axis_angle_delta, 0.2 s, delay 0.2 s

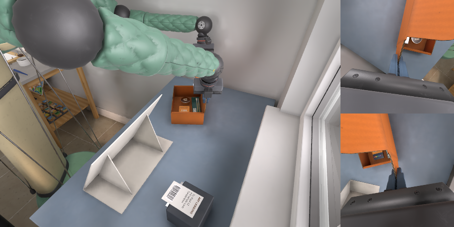R 858 -119 179, 5 32 -94, 99 -12 1, 2. L 893 191 181, -2 -33 -95, -99 10 -1, 2. Base. Camera 695 -821 700, 1 77 -64, 100 -4 -4

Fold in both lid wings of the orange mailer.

right position: -1.2 0.3 -0.1; rotation: 0.01 0.00 -1.00 15.7; gripper: 0.1
left position: -1.2 -0.1 -0.1; rotation: -0.01 -0.03 1.00 15.8; gripper: 0.0
